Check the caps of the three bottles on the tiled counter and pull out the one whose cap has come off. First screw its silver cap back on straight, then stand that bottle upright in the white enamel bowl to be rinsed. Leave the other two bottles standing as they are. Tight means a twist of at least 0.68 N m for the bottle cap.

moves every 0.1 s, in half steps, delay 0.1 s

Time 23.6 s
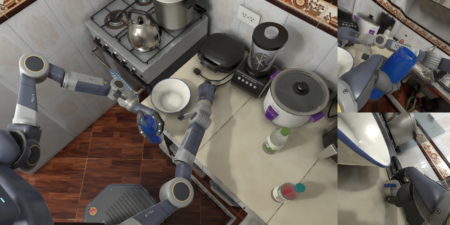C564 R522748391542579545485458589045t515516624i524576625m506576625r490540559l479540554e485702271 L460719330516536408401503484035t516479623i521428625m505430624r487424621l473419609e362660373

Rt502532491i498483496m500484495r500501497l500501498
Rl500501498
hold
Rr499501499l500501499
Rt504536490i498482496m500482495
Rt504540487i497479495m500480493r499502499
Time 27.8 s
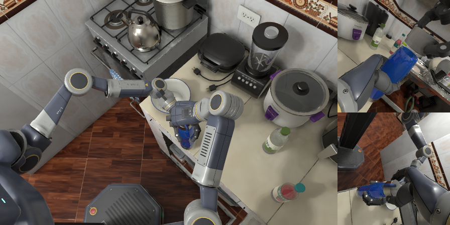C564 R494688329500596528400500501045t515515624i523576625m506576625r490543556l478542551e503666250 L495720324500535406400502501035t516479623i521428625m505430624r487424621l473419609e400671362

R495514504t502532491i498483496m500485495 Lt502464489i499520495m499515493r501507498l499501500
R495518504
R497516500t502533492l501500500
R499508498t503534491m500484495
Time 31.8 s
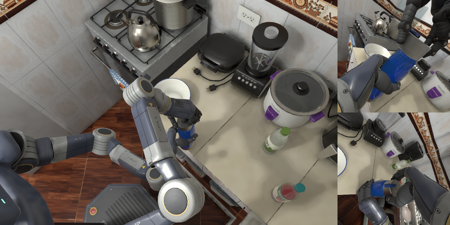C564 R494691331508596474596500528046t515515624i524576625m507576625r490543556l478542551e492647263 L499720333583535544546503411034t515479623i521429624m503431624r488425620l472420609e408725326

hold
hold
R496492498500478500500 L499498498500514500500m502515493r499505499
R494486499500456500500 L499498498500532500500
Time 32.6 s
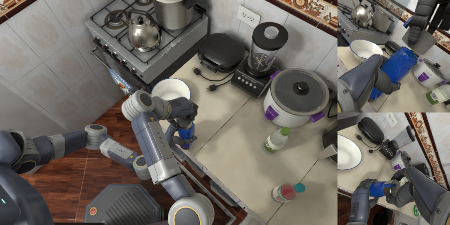C564 R494688331521596482567500575046t515515624i524576625m506576625r490543556l478542551e500649250 L500721331593536508508503400034t515479623i521429624m504431624r488425620l472420609e392732335

R495500494500420500500t504545484i497477494m500478492 L498498494500558500500
R496498493500416500500e529544435 L498498494500562500500e426500542
R496498493500414500500e523548443 L495498494500564500500
R498500494500414500500e519558456 L495496494500564500500e449448583
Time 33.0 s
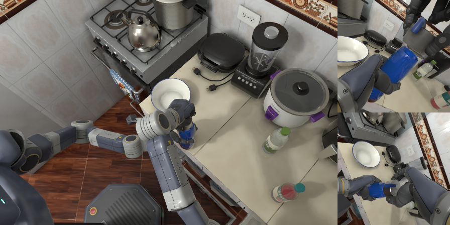C564 R493688330528596498509500600045t514515624i524576625m507576625r490543556l478542551e506659235 L500721328587536466463502407034t515479623i521429624m504431624r488425620l472420609e377732344

R499500496500420500500 L495498497500558500500e463416597
R501500494500430500500 L494500499500552500500
R499500493500436500500 L494500499500548500500
R498498494500444500500 L496498501500540500500
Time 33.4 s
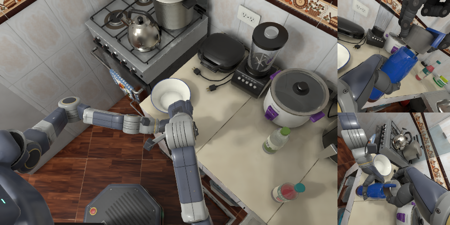C564 R494688330525596513454500589045t514515624i524576625m507576625r490543556l478542551e508670232 L499721325566535433428503431034t515479623i521429624m504431624r488425620l472420609e372709365

R499498496500450500500 L497498503500534500500
R499500496500452500500e498514523 L498496504501532502500e562312522
R501500494499444498500 L499494506500538500500
R502498493499432498500 L497494500500550500500
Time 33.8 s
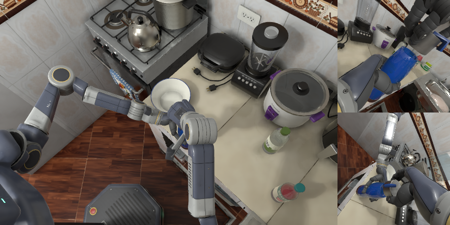C564 R494688330518596522423500564045t514515624i524576625m507576625r490543556l478542551e507674237 L497721325545534418412503453034t515479623i521429624m504431624r488425620l472420609e384671370

R502500496500428500500e489490550 L496492498502554499500e575450465
R502500499500430500500 L493494495502552499500e555502473
R502500499499438498500 L492500496501544502500e548530479
R499502498499446498500 L493498498501538502500e543540480
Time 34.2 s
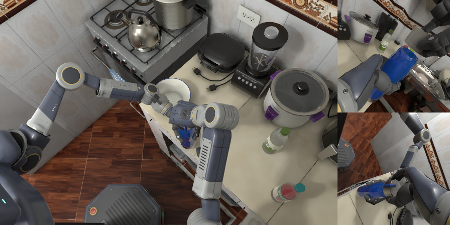C564 R494688329504596528401500516045t514515624i524576625m507576625r490543556l478542551e505672248 L496720325511535407401503489034t515479623i521429624m504431624r488425620l472420609e397667364

R497506497499466498500t505541487i497479495m499480493 L493498498500526500500
R497508497500488500500t505542486i497478494
R499510496500498500500t504534491i498482496m500484495
R499508498t504533491i498483496 L497498497500500500500
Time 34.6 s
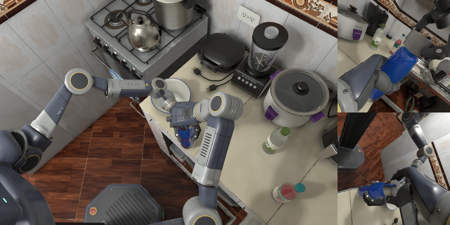C564 R494691329500596528400500501046t514515624i524576625m506576625r490543556l478542551e503672252 L495720324500535406400503501034t515479623i521429624m504431624r488425620l472420609e400670362

R497508500
R499508498
hold
Rt504536490i497481496m500483495
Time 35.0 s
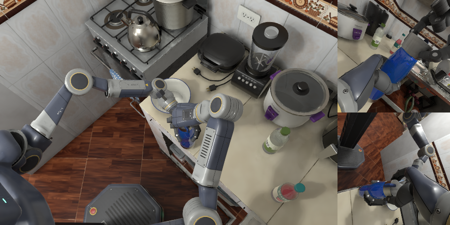C564 R494692329500596528400500501046t515515624i524576625m507576625r490543556l478542551e503673252 L495721324500535406400502501034t516479623i521429624m504431624r488425620l472420609e400670362

Rt504540488i497479495m499480494
Rt505544485i497477494m499478492
Ri498476494
R497502500499514498500 L497496500502492499500
R494502499500534500500e512510467 L499496498502484499500
R494502499500550500500 L499494498502474499500
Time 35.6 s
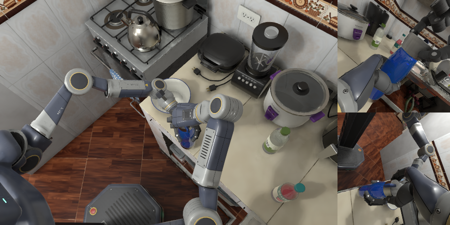C564 R494692329503596528400500508045t514515624i524576625m506576625r490543556l478542551e505673248 L495721324504535406400502497034t515479623i521429624m504431624r488425620l472420609e398669363

R496502498500560500500 L500496497502464499500
R494502499500564500500e512512449 L500496500500454500500
R494502502500566500500 L500496500500450500500
R494502502500566500500e509492457 L500498500502448499500
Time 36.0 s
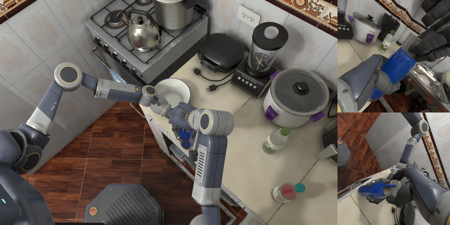C564 R494692329514596524414500551045t514515624i524575625m506576625r490543556l478542551e507675237 L497720325531535411405502468034t514479623i521429624m504430624r488424620l472419609e386671369

R496502501500562500500 L500500500503446500500i499517497m501515494l500501500
R497502503502558499500 L499500498501448502500
R497500503502556499500e502474480 L499498498501448502500e458688455
R497500503500554500500 L500496500503448500500
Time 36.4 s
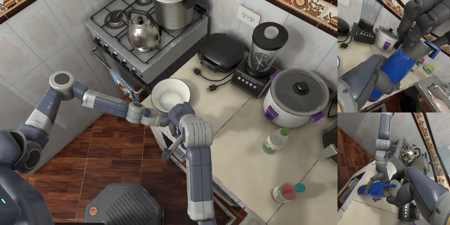C564 R494692330523596515446500584045t514515624i524575625m506575625r490543556l478542551e508671231 L498721325563535430425502434035t515479623i520428624m505430624r488424621l472419609e372704367

R498500501500556500500t505542487i497479495m500481494 L504496502503442500500i500519496e513650402
R498502501500562500500t505543485i497478494m500480493 L504498502503436500500
R497502503500564500500t505545484i497477494m500479493e490448516 L501500502502434499500e552576409
R497502503499564498500 L501500502502436499500
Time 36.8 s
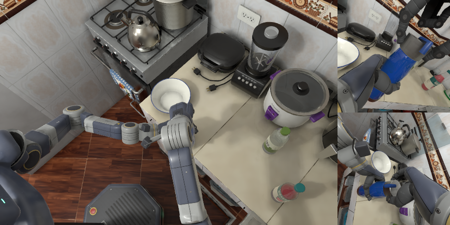C564 R494692330527596504488499599045t514515624i524575625m506576625r490543556l478542551e507661231 L500720328587535465462502407035t515479623i520428624m505430624r488424621l472419609e378730346

R497500503499566498500 L501498502503438500500
R497500503499566498500 L500498500501440502500e585490456
R498500501499566498500 L502498499500444500500
R498498501498564501500e476468559 L502498499502448499500
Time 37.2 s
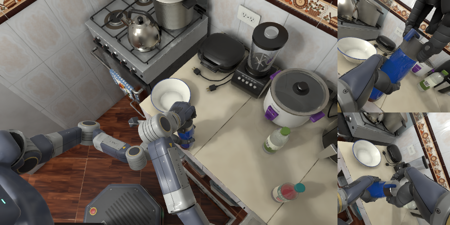C564 R494692330526596491537499593045t514515624i524575625m507576625r490543556l478542551e503652241 L500721331593536508508502400035t515479623i521429624m505430624r488424621l472419609e394730335

R498498501498564501500 L502498499503454500500
R497498500499562498500 L500496497501460502500t504464489
R497498500499556498500e472488557 L500496497500470500500e542488460
R497498500497550500500t508544484 L500496497502480499500
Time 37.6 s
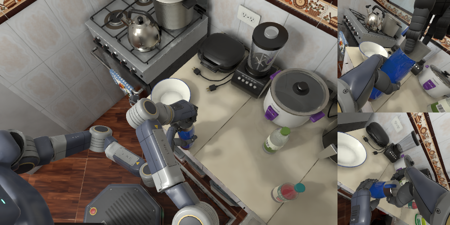C564 R494692331518596480576499566045t511516624i525575625m507576625r490543556l478542551e498647253 L499720332585536538540502408034t515479623i521428624m505431624r488424621l472419609e406727326

R497498500498546501500t512544485i496477494m499477492
R496498498498540501500t516544485 L500498500501496502500
R497500497496536501500
R497498497496532501500t520545484e481498531
